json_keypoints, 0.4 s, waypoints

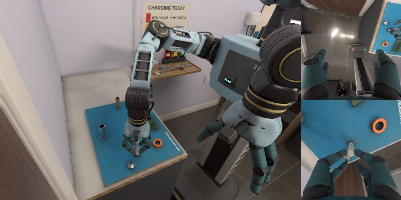R 534 -81 91, 0 0 -100, -82 57 0, 15, tips 19 -16 131, 19 16 131, -19 15 131, -19 -15 131. L 457 176 303, 0 0 -100, 0 -100 0, 112, tips 19 66 131, 19 -66 131, -19 -66 131, -19 66 131. Base. Camera 729 237 586, -48 -64 -59, -83 55 7
{"right": {"points": [534.0, -80.6, 210.6, 548.1, -90.7, 90.5, 519.1, -70.5, 90.6], "thumb": [18.6, -16.0, 131.1], "index": [18.6, 15.6, 131.5], "middle": [-18.6, 15.5, 131.5], "ring": [-18.6, -15.3, 131.5]}, "left": {"points": [457.6, 176.4, 422.6, 457.5, 110.5, 302.6, 457.4, 242.2, 302.5], "thumb": [18.6, 66.1, 131.0], "index": [18.6, -66.1, 131.1], "middle": [-18.6, -66.1, 131.1], "ring": [-18.6, 66.1, 131.0]}, "base": [0.0, 0.0, 0.000]}

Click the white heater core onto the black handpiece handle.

{"right": {"points": [533.4, -80.3, 207.0, 546.9, -89.7, 87.0, 519.7, -70.7, 87.0], "thumb": [18.6, -16.1, 131.3], "index": [18.6, 13.9, 131.8], "middle": [-18.6, 6.1, 131.5], "ring": [-18.6, -6.0, 131.5]}, "left": {"points": [457.4, 176.0, 422.7, 457.4, 110.3, 302.6, 457.2, 242.0, 302.8]}, "base": [-0.1, -0.1, 0.000]}
